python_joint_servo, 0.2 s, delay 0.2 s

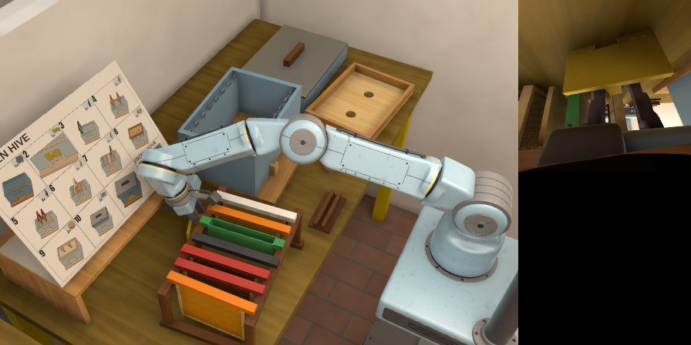R joints -11 72 35 44 -68 115 -25, 646 234 61, -36 -14 -92, 38 -93 0, 30. Torso joints 467. Camera 94 917 1125, 34 -61 -72, -87 -49 0
arm.servo_j([-0.186, 1.261, 0.615, 0.766, -1.185, 2.001, -0.439])
arm.gripper.move(0.030)
torso.move(0.467)

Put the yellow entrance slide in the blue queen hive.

arm.servo_j([-0.185, 1.260, 0.617, 0.777, -1.184, 1.985, -0.429])
